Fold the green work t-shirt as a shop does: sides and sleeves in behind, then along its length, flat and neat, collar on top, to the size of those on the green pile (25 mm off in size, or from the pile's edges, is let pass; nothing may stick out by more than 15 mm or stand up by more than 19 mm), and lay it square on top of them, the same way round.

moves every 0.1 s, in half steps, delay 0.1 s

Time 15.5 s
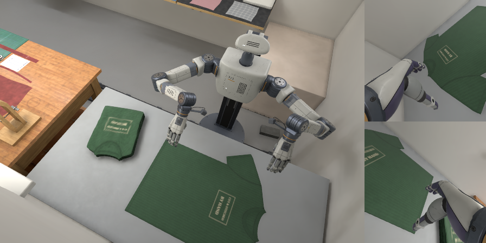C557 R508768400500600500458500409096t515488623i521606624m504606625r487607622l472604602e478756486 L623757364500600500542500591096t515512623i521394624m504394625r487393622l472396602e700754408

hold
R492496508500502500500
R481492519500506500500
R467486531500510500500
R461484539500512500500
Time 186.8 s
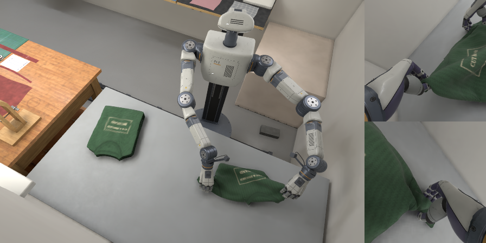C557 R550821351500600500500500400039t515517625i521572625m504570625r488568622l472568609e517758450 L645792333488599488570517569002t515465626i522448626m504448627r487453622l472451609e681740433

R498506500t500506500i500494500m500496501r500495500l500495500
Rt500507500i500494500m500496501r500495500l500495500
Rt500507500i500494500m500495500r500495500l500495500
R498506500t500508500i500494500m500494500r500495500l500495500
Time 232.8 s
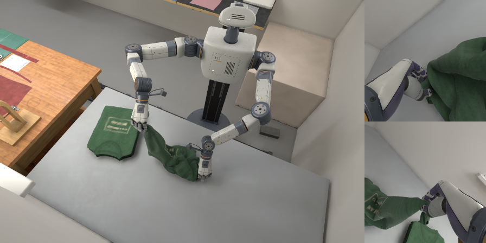C557 R463747399498598482491482402001t514535625i521551626m503552626r487548622l472549609e440723508 L541821366500600500509500600021t514476625i521442626m504439625r488444622l472444609e614739419

L502508496t501491499i500506499m500505500r500506500l500505500
Lt500496499i500506499m500505500r500506500l500505500
Lm500505500
L502506498i500505499m500505500
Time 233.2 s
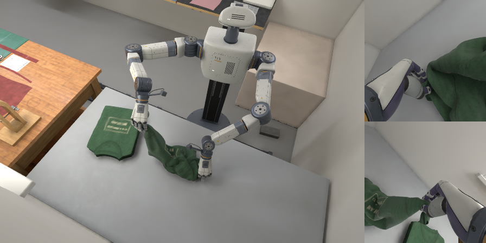C557 R463747398498598482491482402001t514535625i521551626m503552626r487548622l472549609e440723508 L541821366500600500509500600011t515472624i521448625m504445625r487451622l472450609e614739419

Li500505499m500505500
Lm500505500
L500508500m500506500
Lt501487497i499505498m500503498
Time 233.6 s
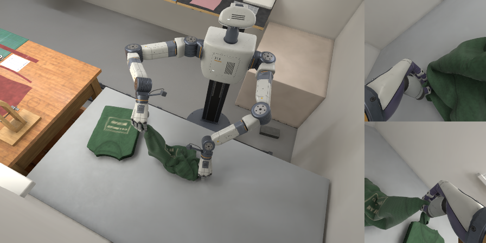C557 R463747398498598482491482402001t514535625i521551626m503552626r487548622l472549609e440723508 L541821365500600500509500600007t515473624i521451625m504449626r488453622l472451609e614739419

Lt503470490i498513494m500507495
L502506500t505458481i497521489m501510493
Lt506458479i497522488m501511493
L502508498i497523488m501512493
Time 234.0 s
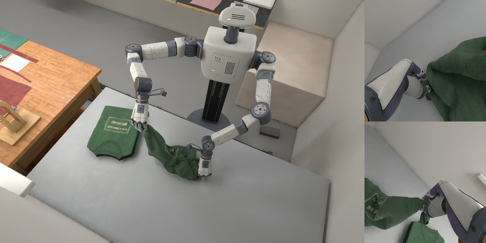C557 R463747398498598482491482402001t514535625i521551626m503552626r487548622l472549609e440723508 L541821366500600500509500600002t515468624i521451625m505450625r488453622l472451609e614739419

hold
Lt505459479m498513493
L500506498i496524487m499514493
hold
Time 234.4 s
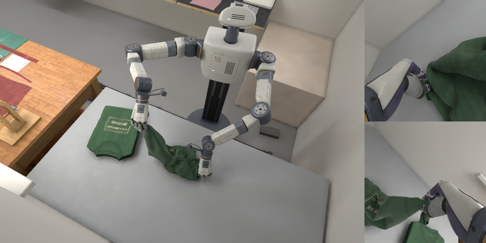C557 R463747398498598482491482402001t514535625i521551626m503552626r487548622l472549609e440723508 L541821366500600500509500600002t515467624i521451625m505449626r488453622l472451609e614739419

L500508498t506458479m502515493
hold
Lt506457478
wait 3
L502506498
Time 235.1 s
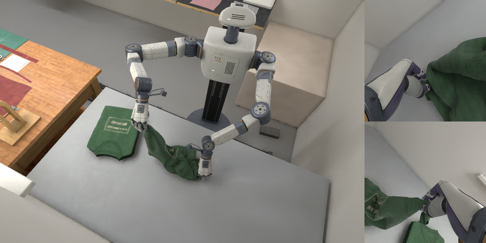C557 R463747398498598482491482402001t514535625i521551626m503552626r487548622l472549609e440723508 L541821366500600500509500600002t515467624i522451625m502450627r488453622l472451609e614739419

hold
hold
hold
L502508500
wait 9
R502498498 L506492496500502500500
R504494498 L512478494498504500500
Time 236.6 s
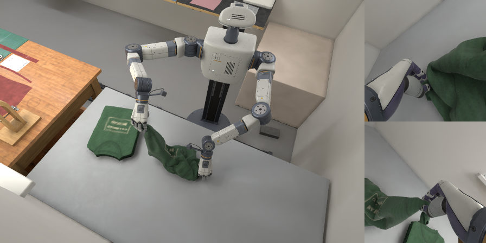C557 R463747398498598482490482402001t514535625i521551626m503552626r487548622l472549609e440723508 L541820366500600500509500600002t515467624i522451625m502450627r488453622l472451609e615738419

R506490498 L520464491498504500500
R508486500498500500500 L524456491496506502500
R508486500 L526450489496506502500
R508486500 L530450489496506502500e540462493
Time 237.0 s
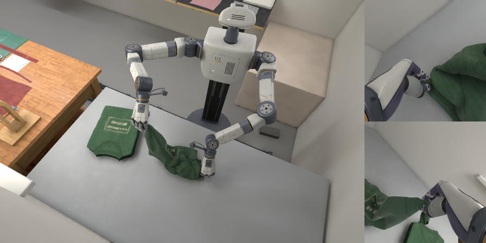C557 R464745398498598481490481402001t514535625i521551626m503552626r487548622l472549609e441723507 L545812364499600498513503599002t515467624i522451625m502450627r488453622l472451609e622733417

R508486498 L532446487498508500500
R508486498 L536446487498508500500
R510486500498500500500 L540444485496508502500
R512484500 L542444485496508502500
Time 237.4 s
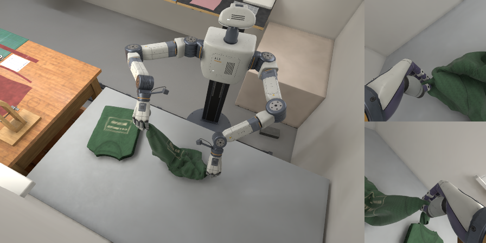C557 R466742398498598481491481402001t514535625i521551626m503552626r487548622l472549609e441722506 L552801361498600495518505598002t515467624i522450625m502450627r488453622l472451609e631726416

R512482500 L544440485496510502500
R512482500 L546440485496510502500e554460506
R512484500498500500500 L550438483496510502500e554462508
R514484500 L552438483496510502500e558466512
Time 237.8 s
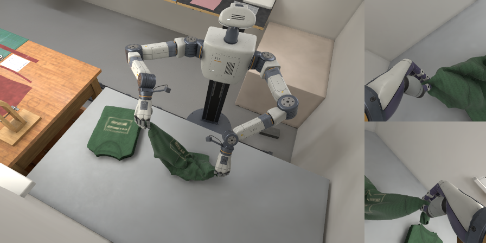C557 R468739397498598480490480403001t514535625i521551626m503552626r487548622l472549609e441721505 L562789357497600492525509597002t515467624i522450626m502450627r488453622l472451609e643718417

R514484498 L554438484496510502500
R516482498 L554436482496510502500
R516484498498500500500 L556436482496510500500
R516484500 L556436482496510500500
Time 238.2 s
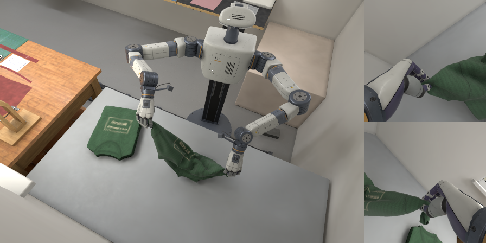C557 R472735397498598479491478403001t514535625i521551626m503552626r487548622l472549609e442719503 L573776354495599489531512594002t516467624i522450626m502450627r488453622l472451609e655713421

R516484500 L556436482496510502500
R516484500 L556436482496510502500e549476525
R516484498498498500500 L556438484496510502500e547478525
R516486498 L556438484496510502500e545482525
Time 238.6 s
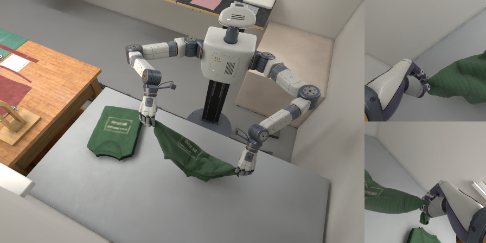C557 R475732397498597478491478403001t514535625i521551626m503552626r487548622l472549609e443718502 L584763350493599487538515591002t516466624i522450626m502450627r488453622l472451609e665709426

R516486500498500500500 L556438484494510502500
R518488499 L556440484494510502500
R518486499498500500500 L554440486496510502500
R518488497 L554442486496508502500
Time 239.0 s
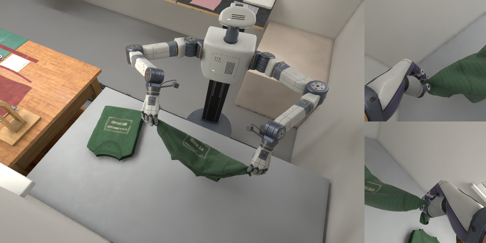C557 R478729396498597476491476403001t514535625i521551626m503552626r487548622l472549609e443717500 L595751347490598484544519588001t516466624i522450626m502450627r488453622l472451609e673707430

R516488498 L552444487496508502500
R516490498 L548446489496508500500
R514490500498500500500 L546448489496508500500
R514490500 L546450489496508502500e516494514
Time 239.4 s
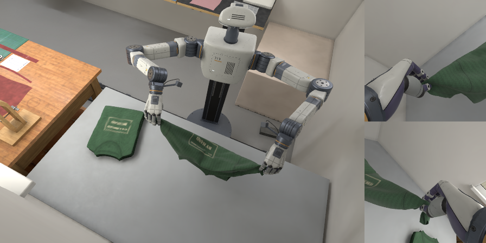C557 R482727396498597476491476403001t514535625i521551626m503552626r487548622l472549609e444716498 L605740344489598482549522585001t516466624i522450626m502450627r488453622l472451609e678707434

R514490500 L544452491496508502500e514492514
R514492500 L542454493496508502500
R512494500498500500500 L538458495498508500500
R512494500 L534462493498506500500
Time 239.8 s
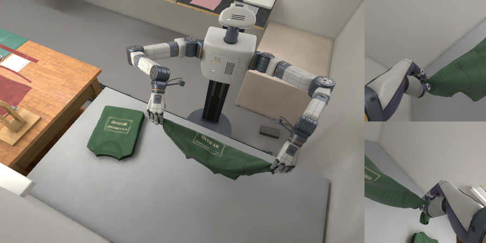C557 R484726396498597475491475404001t514535625i521552626m503552626r487548622l472549609e445716497 L613730342486597480553524581001t516466624i522449626m502450627r488453622l472451609e681706436

R510494500 L528466495498506500500
R508496500 L526472495498504500500
R506498500 L518480497
hold
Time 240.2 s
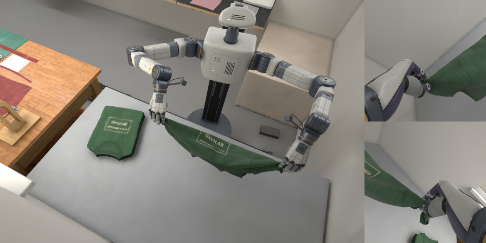C557 R486725395498597474491474404001t514535625i521552626m503552626r487548622l472549609e446715496 L618724341486597479555525579001t516466624i522449626m502450627r488453622l472451609e682705437

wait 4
R500498500
hold
hold
hold
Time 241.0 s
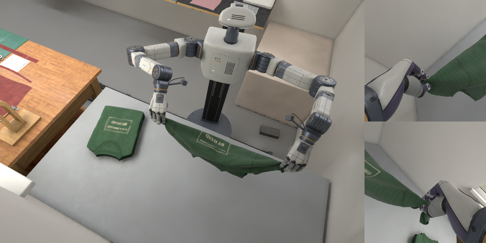C557 R486725395498597474491474404001t514535625i521552626m503552626r487548622l472549609e446715496 L618724341486597479555525579001t516466624i522449626m502450627r488453622l472451609e682705437

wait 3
R504490498498500500500e502492498 L488502504500502502500
R508480494496500500500e504486496 L476504507502506504500
R512470492494500500500 L466508509504508506500
R514468490494500500500 L464510509506508508500
R514462488492500502500 L458510511506508508500
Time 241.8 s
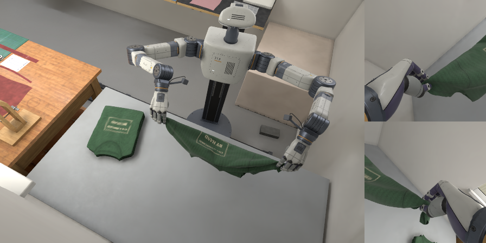C557 R488721394498596472491471405001t514536625i521552626m503552626r487548622l472549609e447712494 L613726343482597482558525578001t516466624i522449626m502450627r488453622l472451609e680706435

R516460488492500502500 L454510511506508508500
R518456487492500500500 L452514513506508508500
R520456485490500500500 L450516513508510508500e484502488
R522452483490500500500 L448518515508510508500e482502487
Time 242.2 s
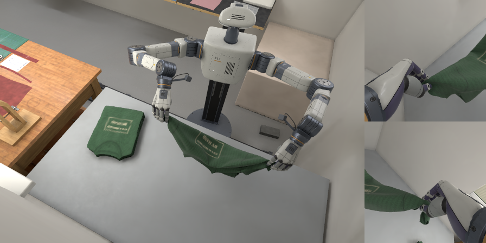C557 R491712391497594466492466406001t514536625i521552626m503552626r487548622l472549609e449709490 L604728346476596487561525576001t517466624i522449626m502450627r488453622l472451609e678707433

R524452483490500500500 L446518516508510510500e482508485
R524452483490500500500 L444520516508510510500e482512485
R524450483488500500500 L444522514508512510500e480512485
R524452483488500500500 L446524516508512510500
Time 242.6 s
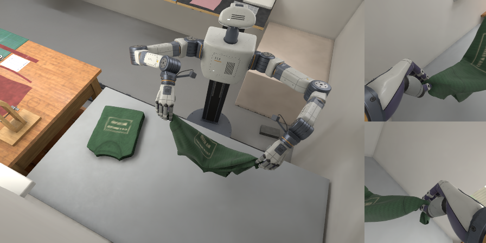C557 R496702387497591460492460409001t514536625i521552626m503553626r487548622l472549609e453705486 L592732349470595495565524572001t517466624i522449626m502450627r488453622l472451609e673709430

R524452483490500502500 L446524516508510510500
R526452483490500502500 L446524516508510510500
R528452483490500500500 L448526513506510510500
R526454483490500500500 L450526513506510510500
